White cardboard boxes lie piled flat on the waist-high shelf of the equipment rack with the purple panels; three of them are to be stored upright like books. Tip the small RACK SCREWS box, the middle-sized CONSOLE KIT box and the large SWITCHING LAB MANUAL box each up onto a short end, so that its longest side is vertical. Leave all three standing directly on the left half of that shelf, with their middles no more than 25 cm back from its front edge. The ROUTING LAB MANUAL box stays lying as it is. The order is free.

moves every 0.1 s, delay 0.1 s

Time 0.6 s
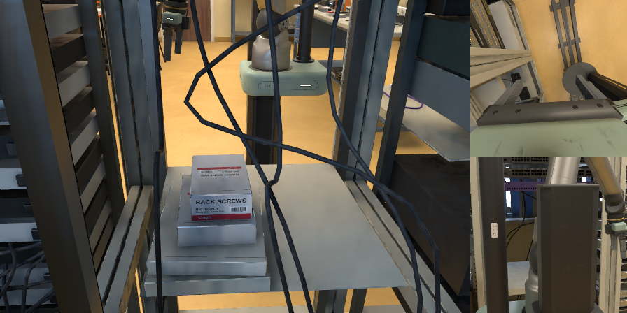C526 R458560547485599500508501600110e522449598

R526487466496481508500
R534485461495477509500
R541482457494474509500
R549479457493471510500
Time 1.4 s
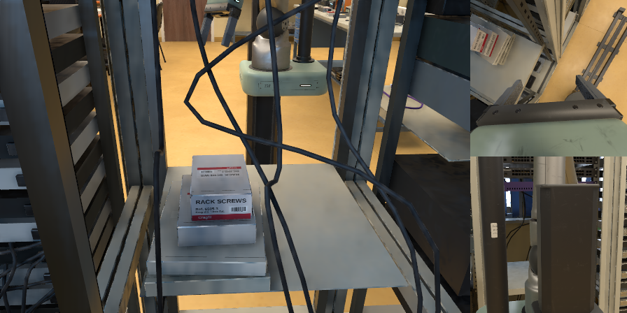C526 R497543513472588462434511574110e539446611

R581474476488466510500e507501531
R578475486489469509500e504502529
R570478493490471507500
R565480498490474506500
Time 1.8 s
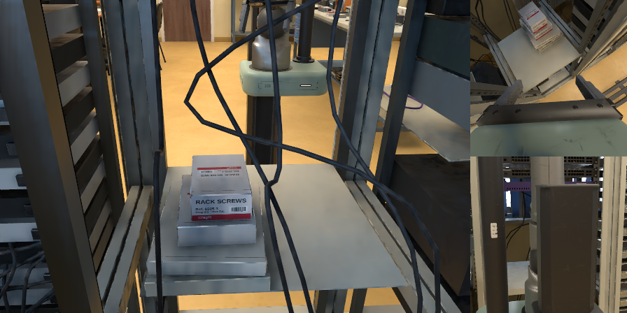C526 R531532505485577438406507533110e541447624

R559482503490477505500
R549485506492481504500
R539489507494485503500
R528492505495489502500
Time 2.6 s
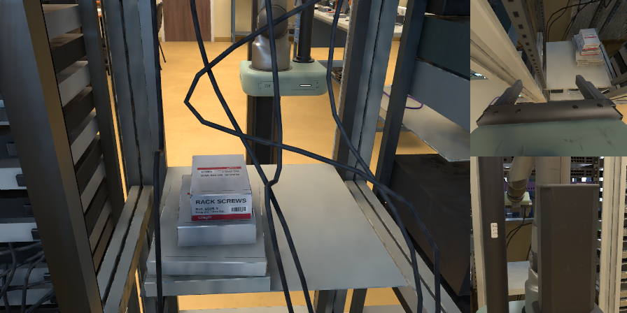C526 R561523508507564424400500491110e539448633

hold
B500498500
B500491500
B500479500
B500466500
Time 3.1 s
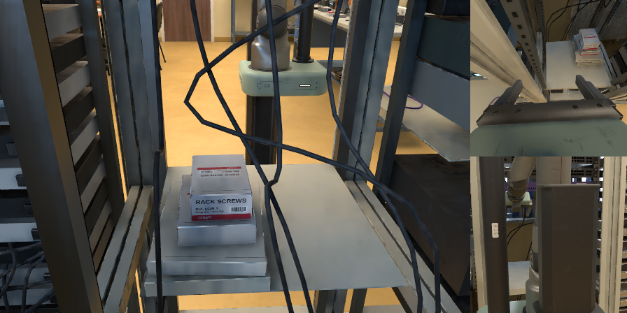C526 R559523508507564424400500491110e535448633

B500455500
B500446499
B500440499
B500438500
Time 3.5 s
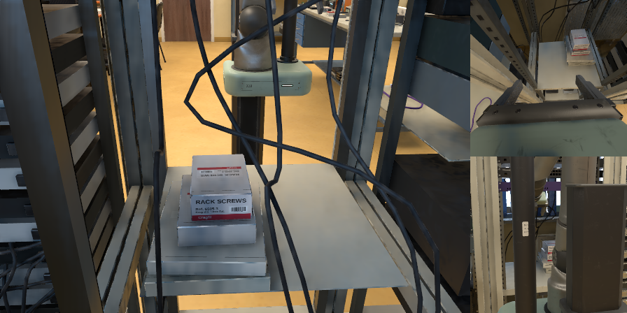C526 R537523506507564424400500491110e512448632

B500438500
B500440499
B500445499
B500452500
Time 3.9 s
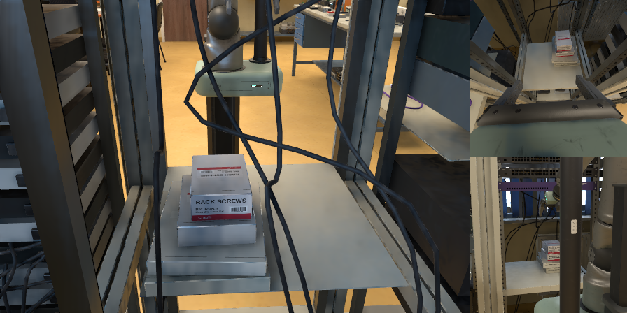C526 R513523505507564424400500491110e492448631

B500462500
B500473500
B500485500
hold
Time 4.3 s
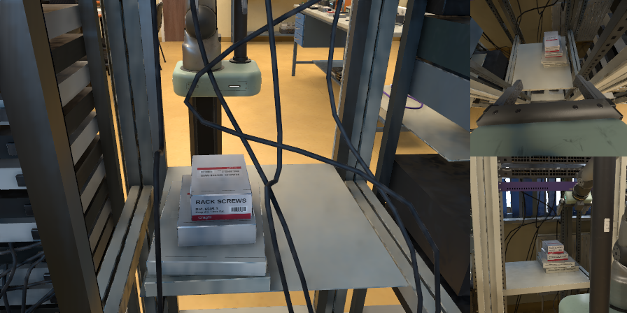C526 R495523504507564424400500491110e474448630

hold
hold
hold
hold
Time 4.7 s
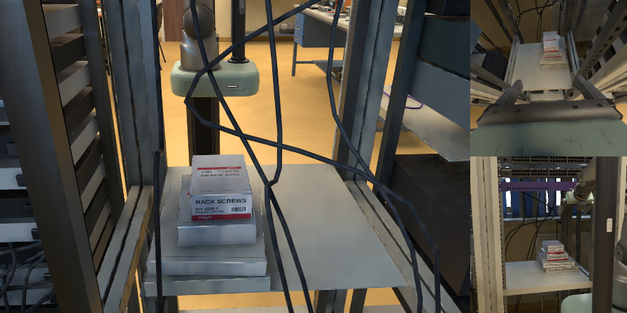C526 R494523504507564424400500491110e473448630

hold
R500501500
R500506500e500506500
R500512500e500513500
R500518500e500518500
R500522500e501520499
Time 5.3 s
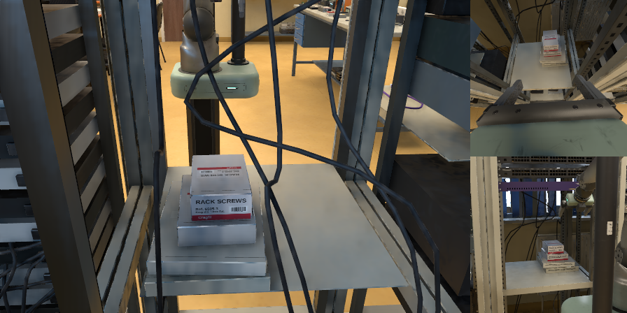C526 R494527504507564424400500491110e473453630

R500526500e502520498
R500523500e502520499
R501520500e500520500
R500519500e499520500
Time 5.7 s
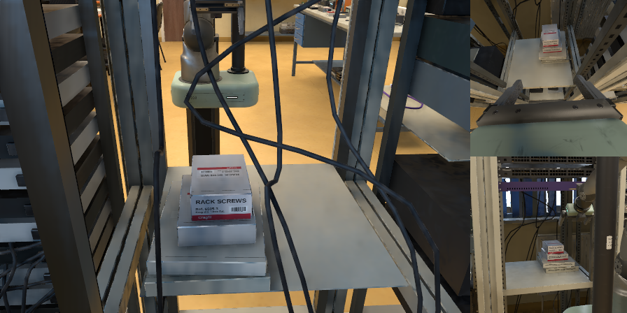C526 R494538504507564424400500491110e474462629

R500520500e500520500
R500520500e500520500
R500519500e500520500
R500520500e500520500
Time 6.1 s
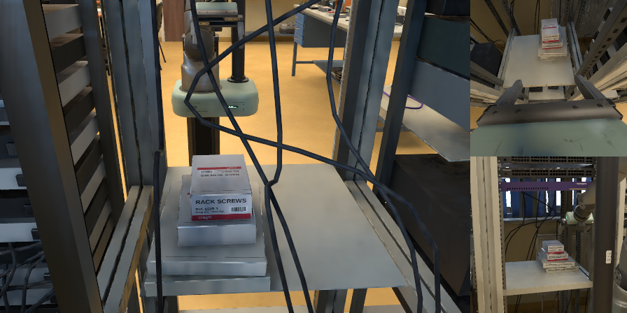C526 R494546504507564424400500491110e474471629

R500520500e500520500
R500520500e500520500
R500519500e500520500
R500516500e498520501
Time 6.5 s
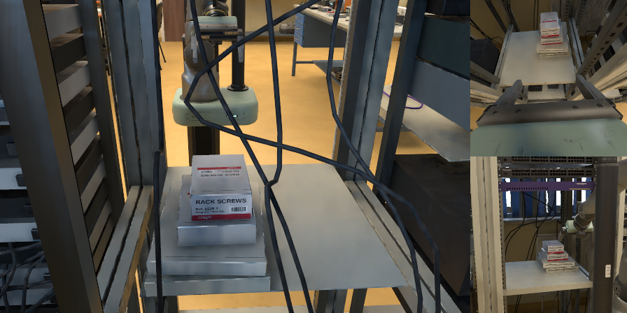C526 R494555504507564424400500491110e474480629

R500511500e497519503
R500506500e498511502
R500502500
hold
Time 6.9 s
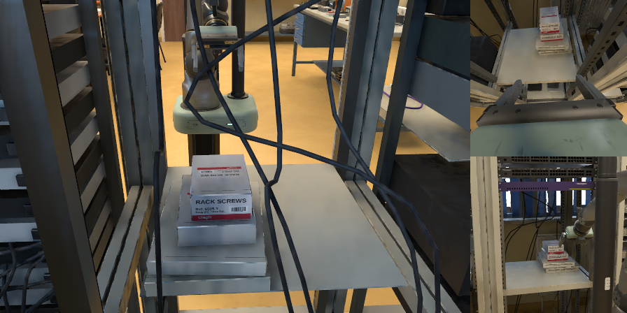C526 R494559504507564424400500491110e473485630

hold
hold
R500502493
R501504483
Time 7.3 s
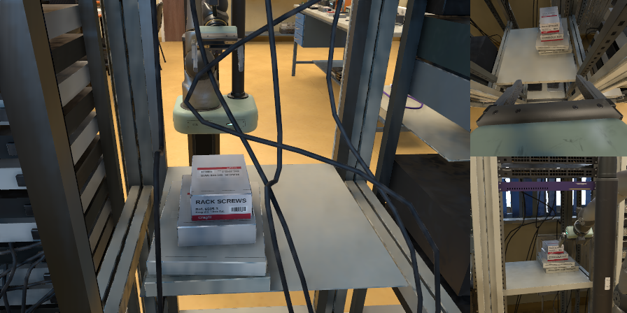C526 R494559504507564424400500491110e473485630

R501507469
R502508458
R502510451
R502510450
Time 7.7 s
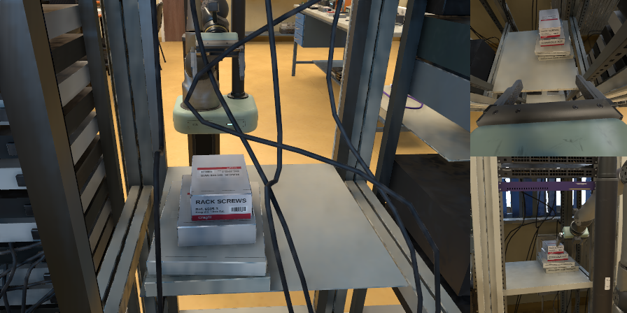C526 R495563489507565424400500491110e475483615

R502509448
R502509448
R502509448
R502509448
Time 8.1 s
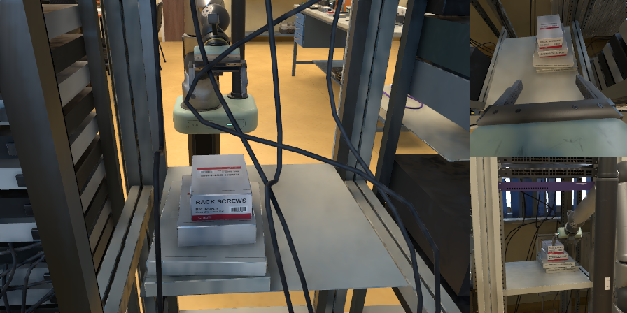C526 R496568463507565424400500491110e472486584

R502509448
R502509448
R502509448
R502509449
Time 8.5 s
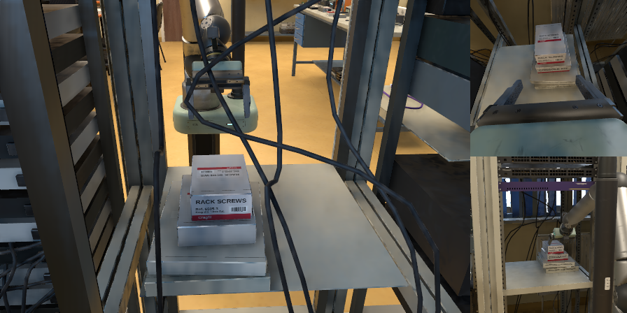C526 R497572443507565424400500491110e470493568

R502509450
R502508454
R502506466
R502503479
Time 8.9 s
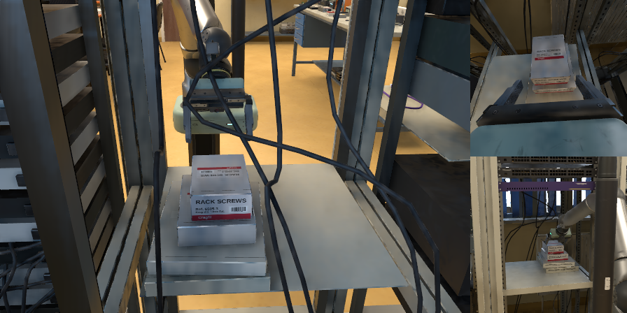C526 R497576422507565424400500492110e466505549

R502500490
hold
hold
R500500500
R500501499
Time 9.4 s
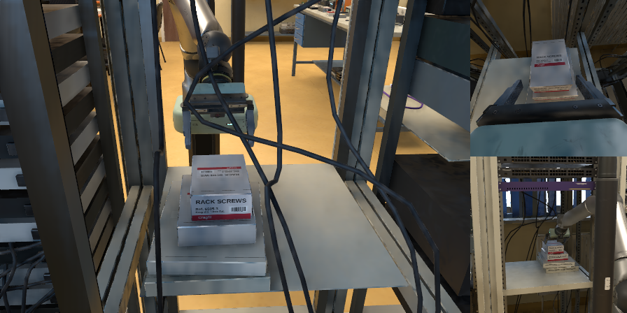C526 R498577418507564424400500491110e466510544

R499502497
R499504494
R499508488
R499512483
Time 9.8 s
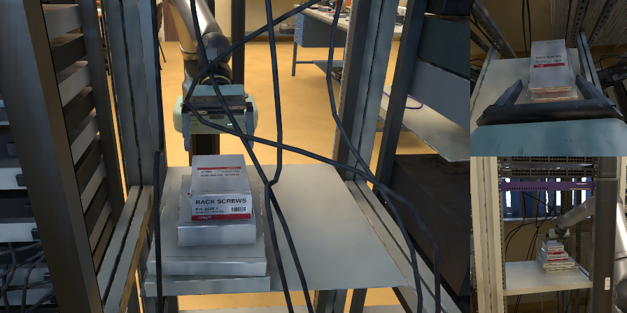C526 R497578416507564424400500491110e466512541

R500516480
R501517480
R502518480
R502515482
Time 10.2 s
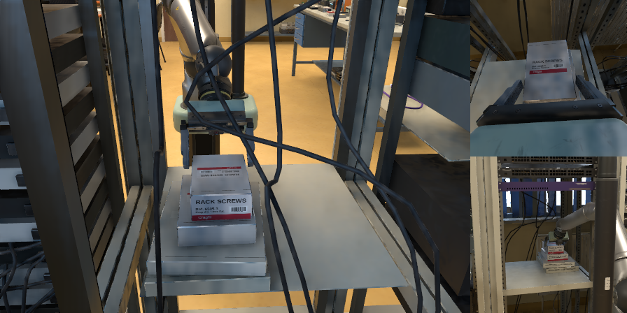C526 R497585407507565424400500491110e466522533

R501511486
R500507491
hold
hold
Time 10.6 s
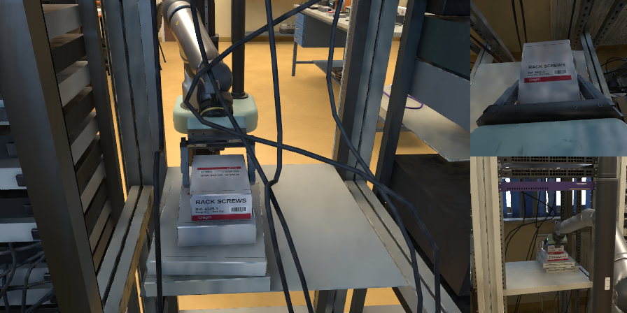C526 R498589402507564424400500491110e467527530

R500500500500500500460
R500501500500500500460
R500500500500500500460
R500500500500500500490
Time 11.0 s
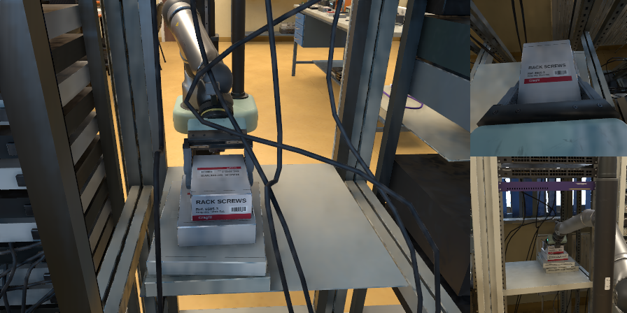C526 R498589402507564424400500491099e467527530

R500499500500500500490
R500494501500500500490
R500488501
R500483501
R500483502
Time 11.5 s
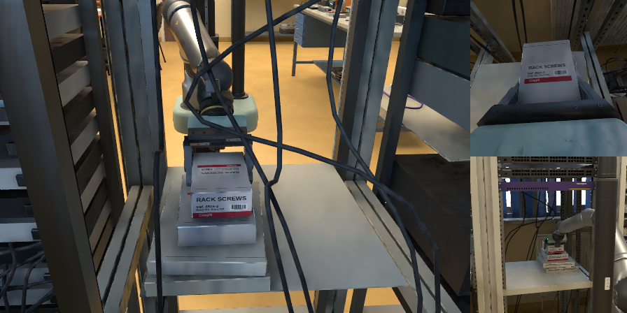C526 R498586402507565424400500491099e467526530

R500489502
hold
hold
R500499500
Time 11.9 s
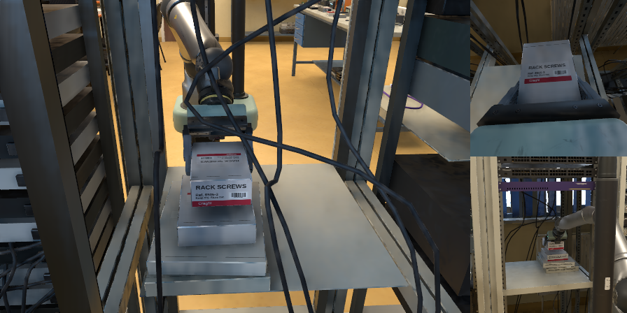C526 R498583403507565424400500491099e466525531

R501498501
R505496505502502497500
R512492511504505494500
R521487519508509490500
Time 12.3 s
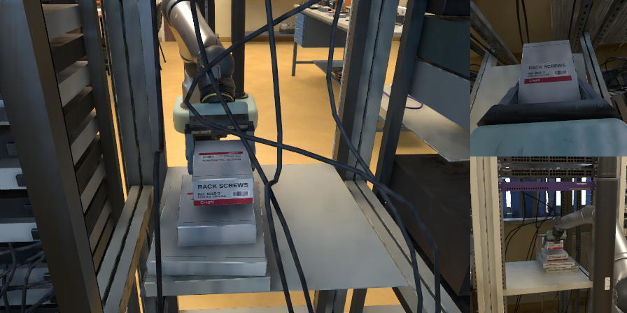C526 R500582405507567426400505495099e467523532

R529484526512512487500
R532482529514513485500
R534482530514514484500
R534484530514514483500
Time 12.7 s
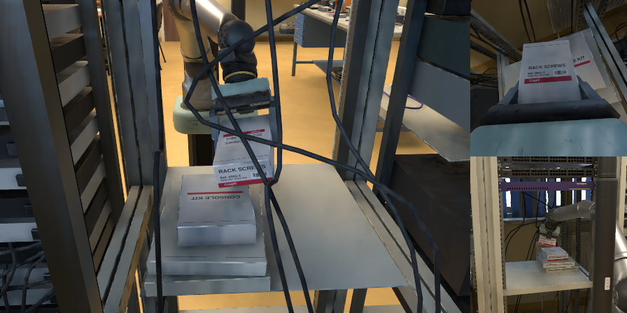C526 R514575417509579439405525518099e472519535

R534488530514514483500
R532492530515514484500
R532494530515514484500e504499501
R532497529515514484500e502499501
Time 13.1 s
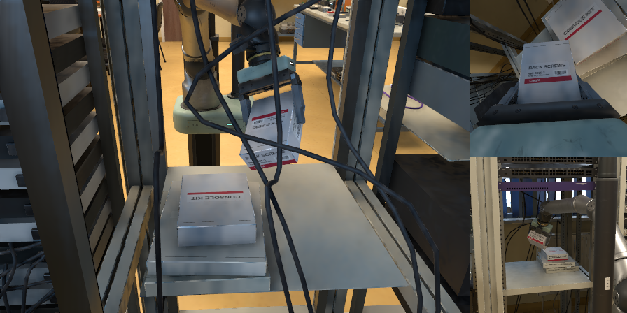C526 R527571429518586453418539541099e475517537

R530501529515514484500
R530507528516514485500
R528512527517513487500
R526515527518513487500
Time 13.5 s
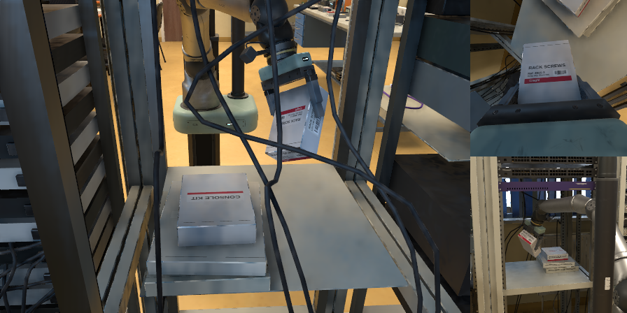C526 R541573441530590469440543567099e476516537

R525516526518513487500
R524517525518513487500
R524517524518514487500
R522516522518514487500
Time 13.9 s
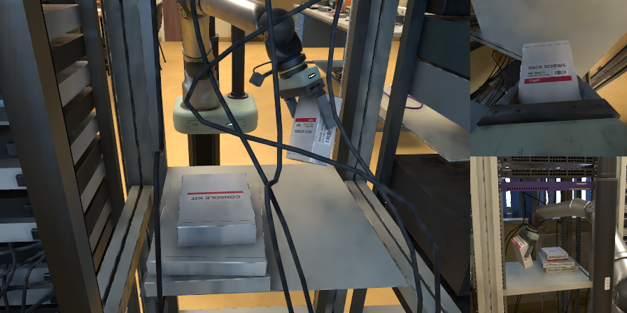C526 R553582454545589488467529590099e476519535

R520516520518513488500
R518516518517512488500
R516516517516512488500
R511518512513509491500
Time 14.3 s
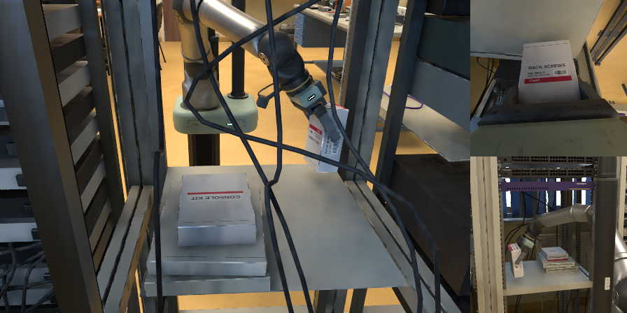C526 R561588461558581500486510599099e474522533

R507518507508506494500
R503517503
R500514501
R500509500500500500500
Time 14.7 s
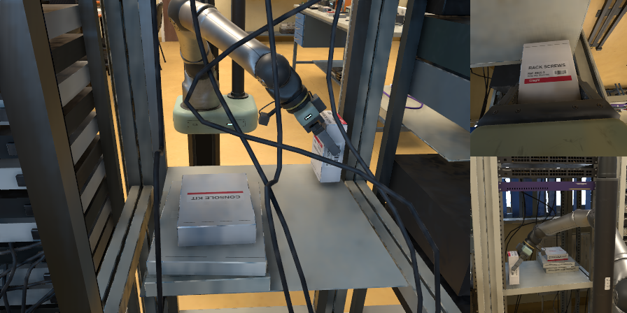C526 R564597464564577503495501600098e471527530

R500505500
hold
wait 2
R499501500
hold
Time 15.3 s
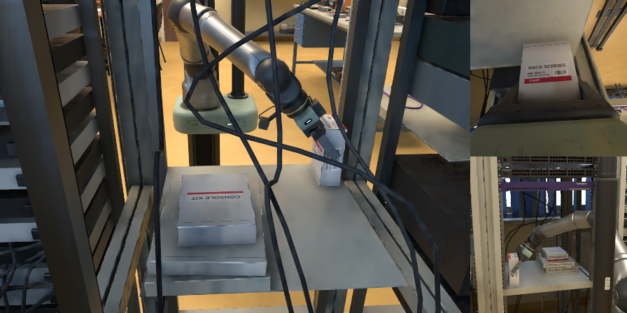C526 R564598464564577503495500600098e471527529

R499502500
hold
hold
R500503500500500500511
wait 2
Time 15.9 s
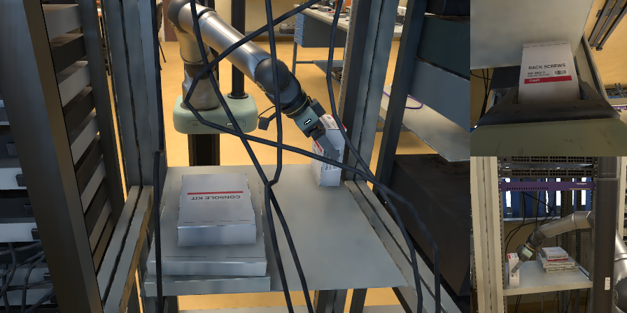C526 R563599464564576503495500600110e471528529

hold
hold
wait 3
R501500500
hold
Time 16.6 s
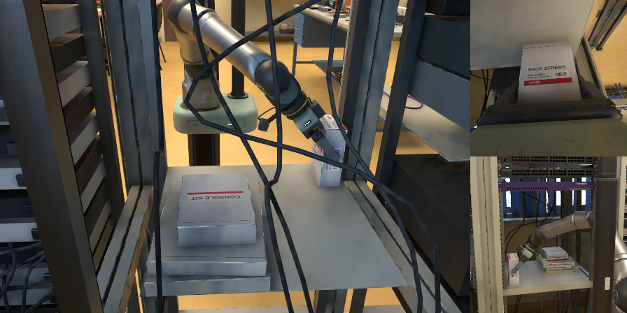C526 R564599464564577503495500600109e471528529

hold
hold
R495495500
R489490500
R480482499
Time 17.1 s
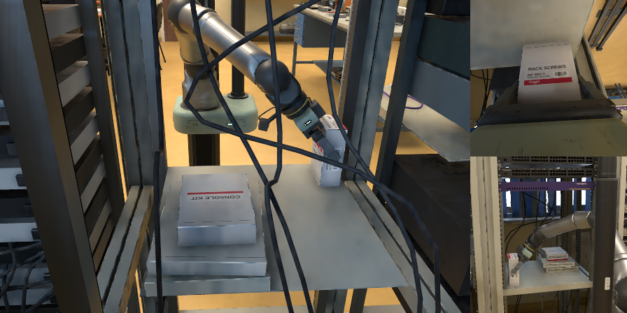C526 R563598464564577503495500600109e470527529

R473477498
R470473497499501502500
R472473496497502504500
R477475493492504507500
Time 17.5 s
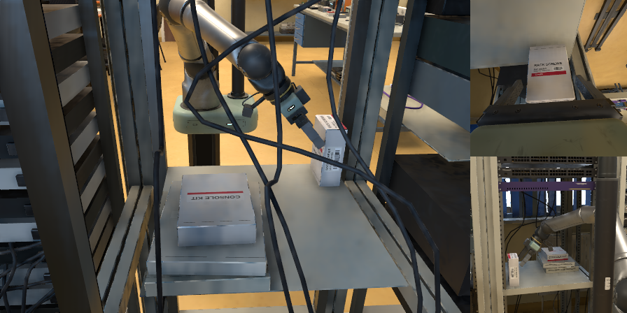C526 R552589463563577502496501600109e464521534

R482479490488507511500
R487480489485510513500
R489481489483511514500
R488482489483511515500
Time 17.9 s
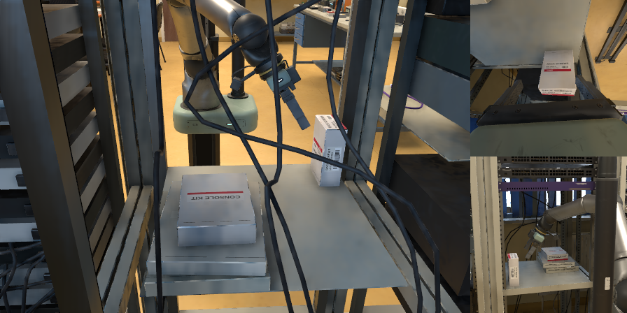C526 R544579459551584482504518598109e467509544

R488482488483511516500
R488483488483511516500
R488485489483510515500
R487487488482510515500
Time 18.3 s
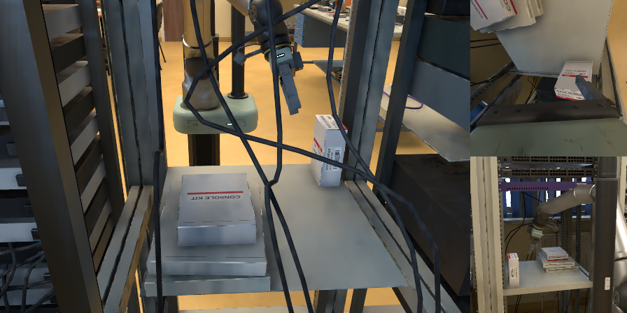C526 R538570454522584451513548587109e481498559

R487489488481510514500
R487494487480508512500
R486501486479505509500
R489510488481503506500
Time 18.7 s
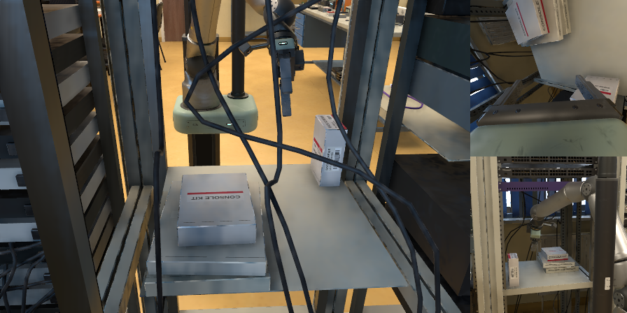C526 R532566448500568427512573567109e493495567

R491517490484501505500
R493522491487500504460
R494527494490500503460
R495532495491500502469
